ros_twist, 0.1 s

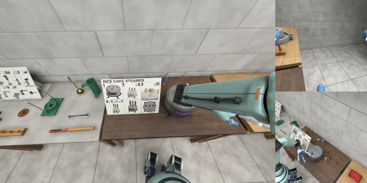R 305 -120 407, 6 -100 -7, -91 -2 -42, 142, tips 0 -82 147, 71 41 147, -71 41 147. Base. Camera 43 234 723, 56 20 -81, 34 -94 0

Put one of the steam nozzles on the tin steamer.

twist: {linear: {x: 0.000, y: 0.000, z: 0.000}, angular: {x: 0.00, y: 0.00, z: 0.00}}
gripper: {position: 0.142}
thumb: {thumb_x: 0.000, thumb_y: 0.000, thumb_z: 0.000}
index: {index_x: 0.000, index_y: 0.000, index_z: 0.000}
middle: {middle_x: 0.000, middle_y: 0.000, middle_z: 0.000}
cmd_vel: {linear: {x: 0.169, y: -0.127}, angular: {z: 0.58}}
